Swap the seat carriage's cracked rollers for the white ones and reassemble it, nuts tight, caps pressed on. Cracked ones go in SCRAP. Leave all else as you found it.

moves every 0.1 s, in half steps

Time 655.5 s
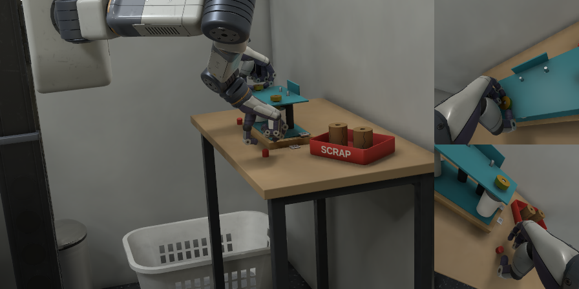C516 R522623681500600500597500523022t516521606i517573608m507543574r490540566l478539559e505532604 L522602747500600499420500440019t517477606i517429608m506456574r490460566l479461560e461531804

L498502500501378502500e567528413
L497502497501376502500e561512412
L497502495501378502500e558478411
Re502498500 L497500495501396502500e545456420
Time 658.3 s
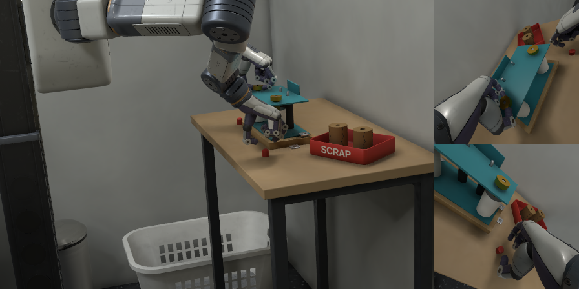C516 R522623681500600500597500523022t516521606i517573608m507543574r490540566l478539559e505532604 L522603747500600501406500534011t518472606i518435608m506455563r490459557l478459551e453512809

L500500498500536500500m500499499r500499499
L499500498500536500500r500499499
L499498498500536500500r499499499
L500498498500536500500e513464472
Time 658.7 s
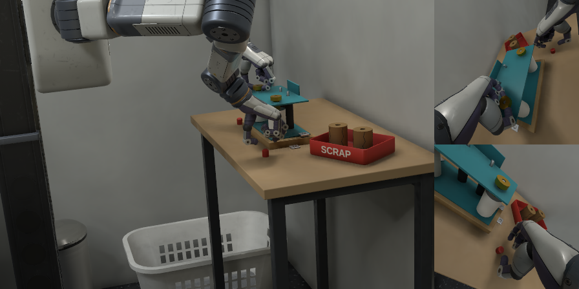C516 R522623681500600500597500523022t516521606i517573608m507543574r490540566l478539559e505532604 L522603746500600500417500555011t518472606i518435608m506455563r490458556l478458551e454506806

L500498498500536500500t501485493i503517491r500499500
L501498496500540500500
L500498498500542500500e478594552
L500498498500544500500
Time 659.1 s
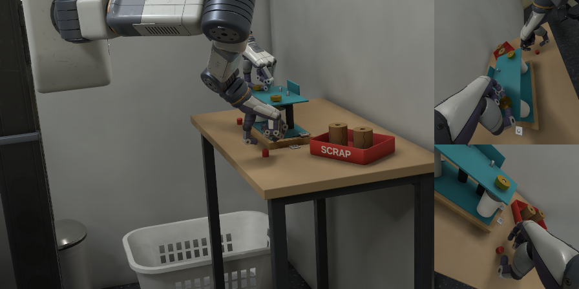C516 R522623681500600500597500523022t516521606i517573608m507543574r490540566l478539559e505532604 L522603746500600500433500574011t518472606i517435607m506455563r490457556l478458551e453513810

L500498498500542500500e487584528
L500498498500544500500
L500500498500558500500
L499500498500580500500
